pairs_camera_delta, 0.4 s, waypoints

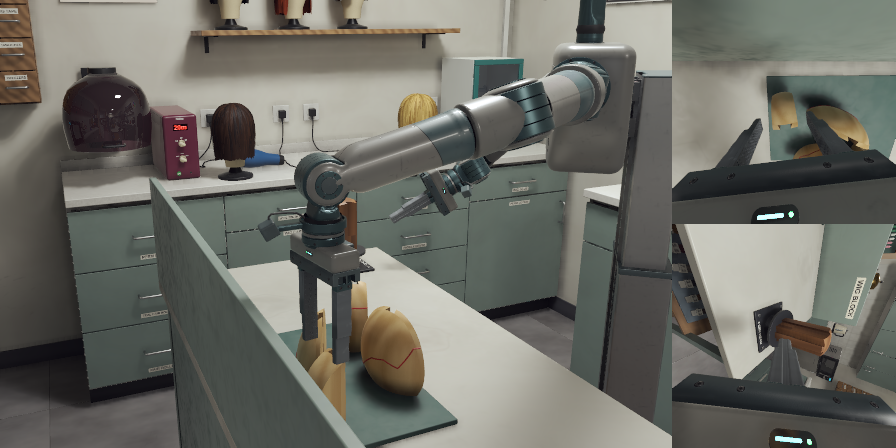R 163 -18 1819, -85 52 3, -50 -81 -31, 0. L -17 184 1016, 1 96 28, -52 -23 82, 82. Base. Camera 635, -1 -96 -28

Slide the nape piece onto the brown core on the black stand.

R: position x=+0 y=+0 z=+0 | L: position x=+1 y=+83 z=+22 rotation rx=+0.1 ry=+0.4 rz=+0.1 | base forward=+0 left=+0 turn_left=+0.0
